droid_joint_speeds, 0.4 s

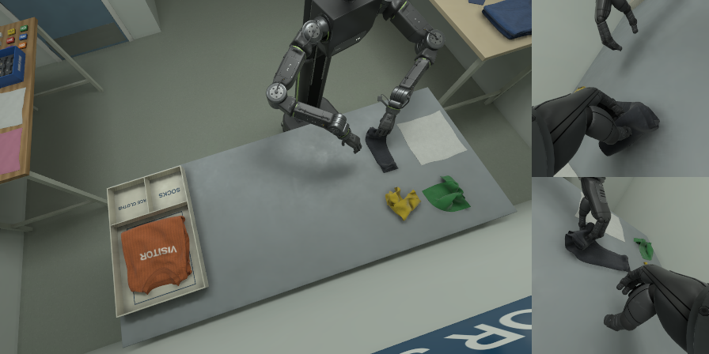R joints 55 62 -66 101 78 -50 -7, 531 -246 101, 0 0 -100, 74 67 0, 46, tips 13 11 104, 18 69 106, 3 68 105, -10 69 102, -23 71 92. L joints 70 23 -92 89 58 -43 22, 530 -46 56, 1 -3 -100, -60 80 -3, 10, tips 13 -28 105, 18 -51 106, 3 -51 105, -11 -46 103, -24 -47 92. Torso joints 730. Base. Camera 843 -826 1187, -34 12 -93, 51 86 -7

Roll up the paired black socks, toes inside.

[0.00, 0.00, 0.00, 0.00, 0.00, 0.00, 0.00, 0.43, 0.000, 0.000, 0.000, 0.000, 0.000, 0.000, 0.000, 0.000, 0.000, 0.000, 0.000, 0.000, 0.000, 0.000, 0.000, 0.05, -0.09, -0.01, -0.08, 0.07, -0.14, 0.01, 0.91, 0.000, 0.000, 0.000, 0.000, 0.000, 0.000, 0.000, 0.000, 0.000, 0.000, 0.000, 0.000, 0.000, 0.000, 0.000, 0.000, 0.000, 0.000, 0.000]
